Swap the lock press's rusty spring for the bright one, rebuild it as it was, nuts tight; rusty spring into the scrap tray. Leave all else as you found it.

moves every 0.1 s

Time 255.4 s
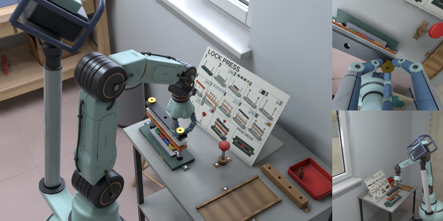C541 R512759522500600500549500413023t500480646i517509647m483510646e460657464

R500500500500558500500
R500500500500558500500
R500500500500555500500
R500500500500535500500
R500499500500512500500
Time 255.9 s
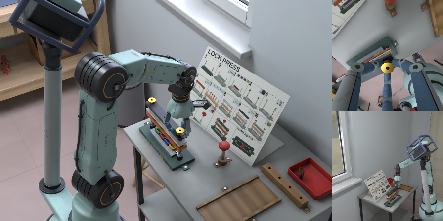C541 R512759522500600500448500414023t500480646i517510647m483509646e460657464

hold
hold
R500500500500498500500t500508497i490495495m510495496
R500500500500493500500t500503499i496498499m503498499
R500500500500473500500t500499500i501500500m499501500
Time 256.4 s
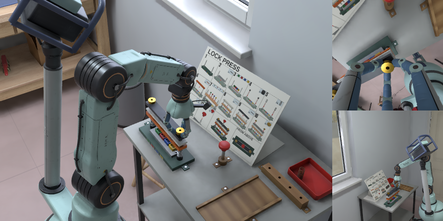C541 R512759522500600500451500413024t500479647i517510647m482509647e460657464

R500500500500453500500t500497500i503501500m497502500
R500500500500443500500t500495500i504501500m497503500
R500500500500440500500
R500500500500441499500t500498500
R500500500500441499500i502501500
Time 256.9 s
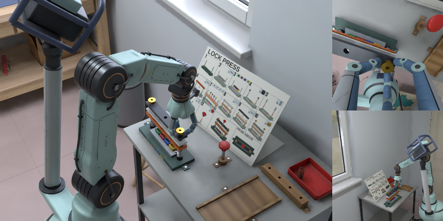C541 R512759522500600500547500412033t500474647i520512647m479511647e460657463

R500500500500441500500m499501500
R500500500499442500500
R500500500499442500500
R500500500500442500500
R500500500500441500500
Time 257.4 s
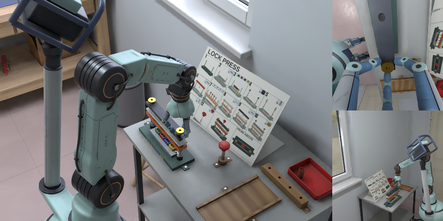C541 R512759522500600500600500503035t500475647i522513647m478512647e460657463

R500500500500441500500
R500500500500441500500
R500500500500440500500
R500500500499440500500
R500500500499441500500
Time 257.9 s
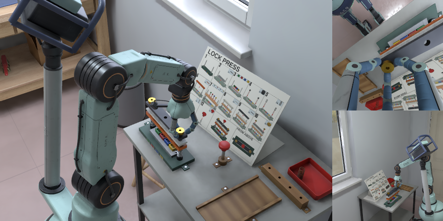C541 R512759522500600500542500591035t500475647i522513647m478512647e460657464

R500500501500441500500
R500500500500441500500
R500500500500441500500
R500500500500440500500
R500500500500440500500
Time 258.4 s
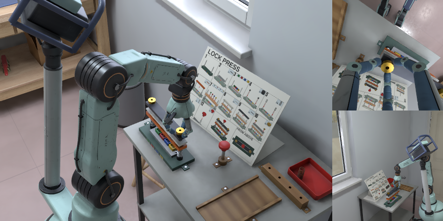C541 R512759522499600500437500578035t500475647i522513647m478512647e460657464

R500500500500441499500
R500500500500441499500
R500499500500445500500
R500500500500466500500
R500500500500487500500
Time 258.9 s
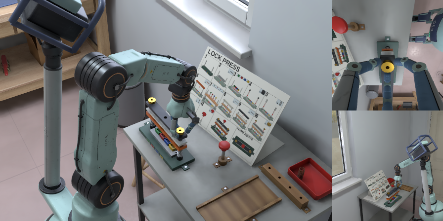C541 R512759522500600500400500494035t500475647i522513647m478512647e460657464

R500500500
hold
R500500500500501500500t500505500i495497500m505498500
R500500500500502500500
R500500500500503500500t500505500i495497500m505497500
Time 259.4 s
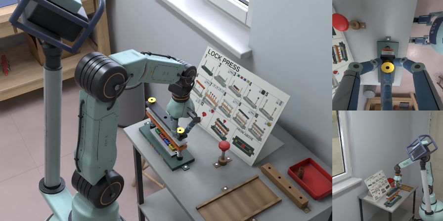C541 R512759522500600500400500492031t500477647i520512647m479512647e460657464

R500500500500503500500t500505500i499499500m505497500
R500500500500504500500t500500499i499499499m505497500
R500500500500507500500t500508496i488493494m511494494
R500500500500510500500t500515492i479488488m518489488
R500500500500514500500t500517492i477488487m520488487
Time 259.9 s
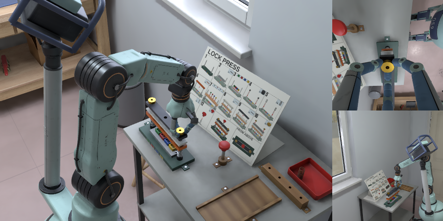C541 R512759522500600500400500502024t500480646i518510647m484510647e460657464

R501500500500520500500t500516493m518488488
R501500500500530500500i479489488
R500499500500540500500m517487489
R500499500500544500500
R500500500500545500500t500517491i477487486m520485486
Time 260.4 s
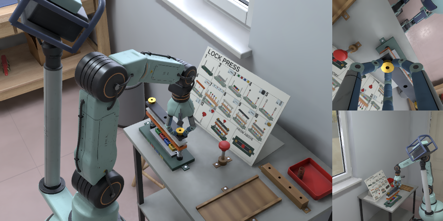C541 R512759522500600500420500560023t500481646i517510646m485510646e460657464

R500500500500545500500t500520490i474485484m523484484
R500499499500545500500t500522489i472484482m525483482
R500499499500546500500t500520490i475486484m522484484
R500500500500545500500t500521489i473484482m525482482
R500499500500541500500
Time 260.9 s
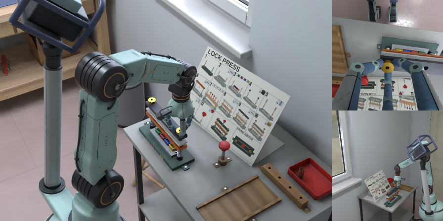C541 R512759522500600500493500600022t500481646i516510646m485510646e460657464

R500499500501537500500
R500499500501535500500t500516493i480488488m518486488
R500499500500534500500t500515493i481488489m517486489
R500499500500534500500
R499500500500534500500
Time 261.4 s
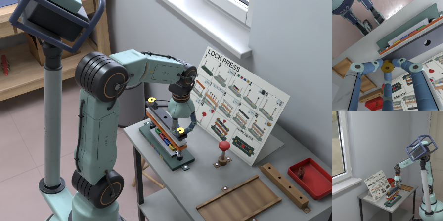C541 R512759522500600500556500583022t500480646i517510646m484509646e460657464

R499500499500535500500
R500499500500535500500t500517492i480488488m519485487
R499499500501534500500t500519491i477486486m521484485
R499500500501534500500t500518491i478487487m520485486
R499500500500535500500t500517492i480488488m519485487
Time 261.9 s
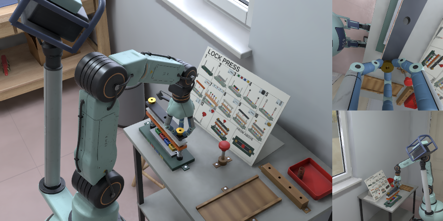C541 R512759522500600500595500532022t500480646i517510646m484510646e460657464

R499499500500535500500t500519491i477486486m521483485
R499499500500535500500t500521489i474485483m523482482
R499499500500535500500t500522488i473485482m524481481
R499499501500535500500
R499499501501534500500i472486482m523479482
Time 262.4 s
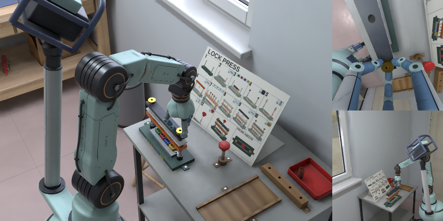C541 R512759522500600500595500468022t500481646i518507646m486512646e460657464

R500499501501535500500
R500499501500534500500i469490482m519474482
R500500501500493500500i468493482m516472483
hold
Ri468493482m516471482
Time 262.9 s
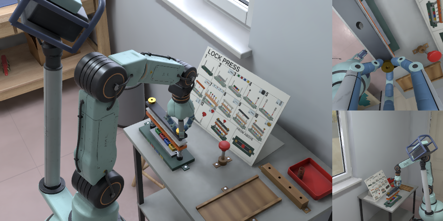C541 R512759522500600501587500451022t500481646i518507646m487513646e460657463

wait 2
Rt501516493i477493489m517481487
R499499500t500505498i493498497m504494497
Rt500499500i501501500m499500500
R500498500t500497500i502502500m497501500
R500489500t500495500i504503500m494502500
R501481500499499500500t500481500i515511500m481507500
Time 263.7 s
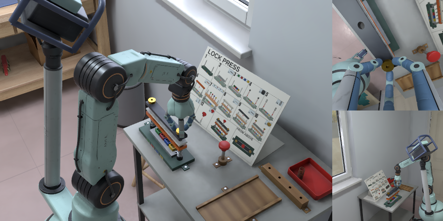C541 R512758522500600500587500451028t500478646i521508647m485515646e459657463

R507479500499492500500i515511500m480506500
R515483500500485500500t500488500i510509500m486504500
R527494499500479500500m494501500
R538506498500474500500
R543514499500471500500m500499500
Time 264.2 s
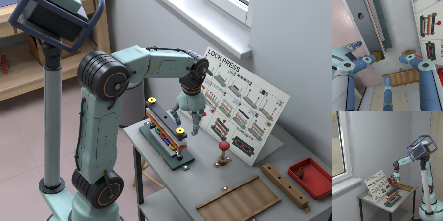C541 R523752522499600500598501480063t500461647i534520647m466520646e463658467

R543518499500471499500
R542519499500471499500
R542519499500470499500
R540521499500471499500
R534522499500474499500
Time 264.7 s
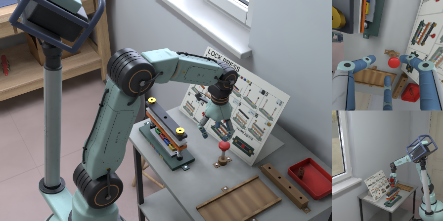C541 R544761521499600500596501529063t500461647i534520647m466520646e479664477

R522518499500481499500
R510513499500488499500
R503507500500494499500
hold
hold
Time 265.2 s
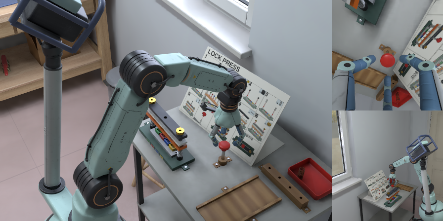C541 R552768521500600500585500553063t500461647i534520647m466520646e485667480

hold
R500506500t500505500i495497500m504498500
R500514500
R501517500t500505500i495497500m504498500
R501515500t500505500i495497500m504498500
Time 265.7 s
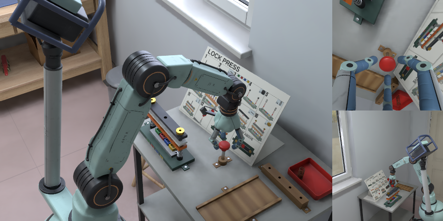C541 R552774521500600500585500552052t500466647i529517647m470518646e487668481

R500509500t500505500i495497500m504498500
Rt500505500i495497500m504497500
Rt500505500i495497500m504497500
R500500500t500505500i495497500m504497500
Rt500505500i495497500m504498500
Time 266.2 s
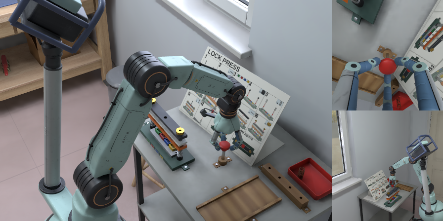C541 R552776521500600500585500552038t500473647i523513647m475514647e487669482

Rt500500499i499499499m504498500
Rt500504499i494496498m504498499
Rt500510496i486492494m512493495
Rt500516494i480489490m517490491
Rt500512496i485491493m514492494
Rt500511496m514492494
hold
R500499500
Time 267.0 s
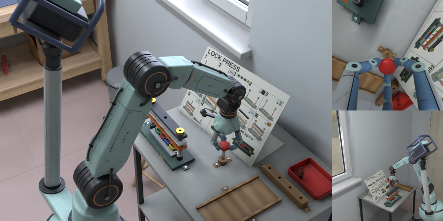C541 R552776521500600500585500552035t500474646i521512647m477513646e487669482

R500495500
R500489500
R500481500
R499475501
R492472508t500513495i483491492m516491493
